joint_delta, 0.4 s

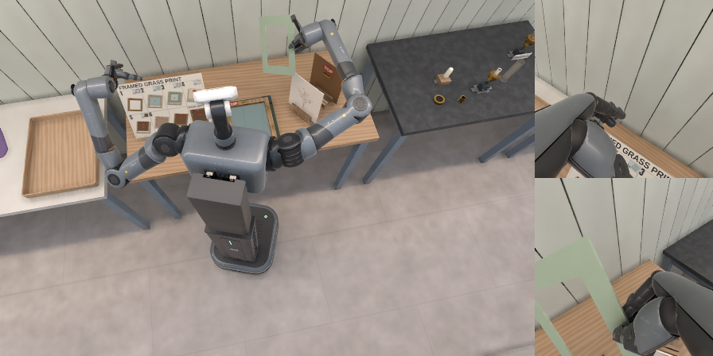R joints 74 69 -55 86 -97 69 -97, 658 -153 430, 9 60 -80, 80 -52 -30, 0, tips 17 39 123, 24 53 125, 6 51 124, -13 49 121. L joints -27 45 75 126 -107 89 -112, 352 489 469, 63 -40 -67, -41 -90 14, 96, tips 17 13 122, 29 -106 123, 6 -107 125, -18 -107 121. Torso joints 813. Base. Camera -449 -226 1529, 38 6 -92, 17 -99 0

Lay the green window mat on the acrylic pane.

R536419458498545647550501t504530486i498480491m500492496r500496498 B500500500
